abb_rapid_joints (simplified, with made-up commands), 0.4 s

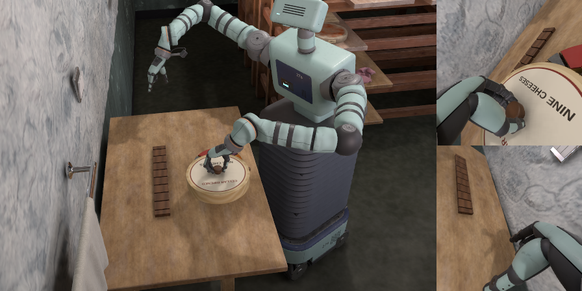R joints 76 104 -57 113 108 -64 43, 518 -370 196, 0 0 -100, 98 17 0, 53, tips 12 -6 104, 13 84 105, 5 36 62. L joints 90 62 -67 97 100 -66 37, 601 132 142, 0 0 -100, -78 63 0, 22, tips 13 -21 105, 21 -56 106, 5 -55 105. Torso joints 174. Base. Camera 1239 998 1098, -47 -63 -62, -79 61 -2
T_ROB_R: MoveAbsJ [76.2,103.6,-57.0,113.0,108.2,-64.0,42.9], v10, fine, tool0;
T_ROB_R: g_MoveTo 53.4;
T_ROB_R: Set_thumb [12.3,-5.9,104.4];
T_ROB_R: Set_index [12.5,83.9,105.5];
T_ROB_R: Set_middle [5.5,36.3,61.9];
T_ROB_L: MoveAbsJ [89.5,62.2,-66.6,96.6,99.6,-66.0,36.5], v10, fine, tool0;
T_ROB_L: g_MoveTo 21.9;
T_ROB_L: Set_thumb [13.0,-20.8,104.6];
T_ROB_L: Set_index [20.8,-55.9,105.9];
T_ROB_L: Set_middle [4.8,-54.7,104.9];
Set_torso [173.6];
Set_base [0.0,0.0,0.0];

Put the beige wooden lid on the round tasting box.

T_ROB_R: g_MoveTo 53.6;
T_ROB_R: Set_thumb [12.4,-6.0,104.4];
T_ROB_R: Set_index [12.9,85.6,105.1];
T_ROB_R: Set_middle [5.5,36.5,61.4];
T_ROB_L: MoveAbsJ [94.2,57.0,-70.4,107.8,91.5,-69.7,57.7], v300, fine, tool0;
T_ROB_L: g_MoveTo 7.3;
T_ROB_L: Set_thumb [15.5,-42.1,97.8];
T_ROB_L: Set_index [18.2,-42.8,101.8];
T_ROB_L: Set_middle [4.7,-45.9,101.5];
Set_base [0.0,0.1,0.0];
